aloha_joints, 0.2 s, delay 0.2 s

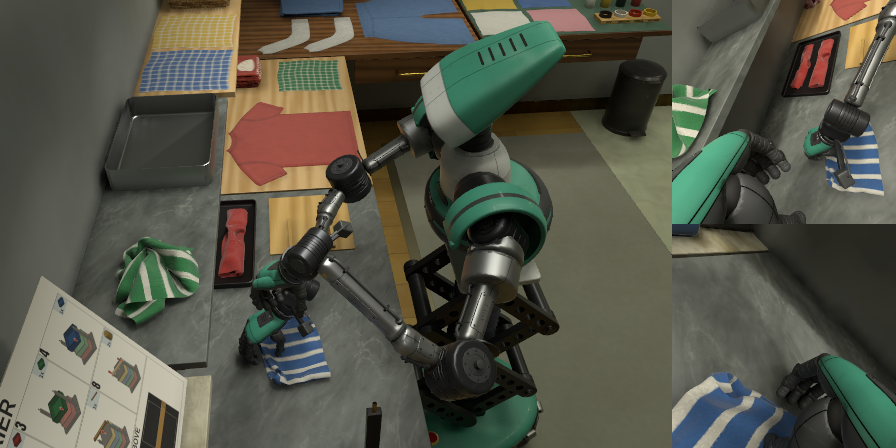R joints 73 -10 -90 59 35 -65 68, 541 191 16, -3 -1 -100, 98 22 -3, 39, tips 14 19 124, 21 74 126, 4 74 125, -13 75 122, -28 76 109. L joints 61 64 -23 107 90 -96 -12, 475 295 309, -8 9 -99, -69 71 12, 45, tips 15 -17 124, 21 -77 125, 4 -77 125, -13 -77 122, -28 -79 110. Torso joints 248. Base. Camera 440 1083 1210, -6 -75 -66, -100 8 0
[1.060, 1.119, -0.394, 1.871, 1.577, -1.678, -0.205, 0.47, 0.015, -0.017, 0.124, 0.021, -0.077, 0.125, 0.004, -0.077, 0.125, -0.013, -0.077, 0.122, -0.028, -0.079, 0.110, 1.282, -0.175, -1.567, 1.035, 0.603, -1.143, 1.182, 0.41, 0.014, 0.019, 0.124, 0.021, 0.074, 0.126, 0.004, 0.074, 0.125, -0.013, 0.075, 0.122, -0.028, 0.076, 0.109, 0.248, 0.000, 0.000, 0.000]

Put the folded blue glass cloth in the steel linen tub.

[1.062, 1.117, -0.396, 1.868, 1.576, -1.680, -0.206, 0.47, 0.015, -0.016, 0.124, 0.021, -0.077, 0.125, 0.004, -0.076, 0.125, -0.013, -0.077, 0.122, -0.028, -0.080, 0.110, 1.277, -0.175, -1.570, 1.030, 0.601, -1.139, 1.182, 0.37, 0.015, 0.022, 0.124, 0.021, 0.072, 0.125, 0.004, 0.073, 0.125, -0.013, 0.069, 0.122, -0.028, 0.070, 0.109, 0.248, 0.000, 0.000, 0.000]
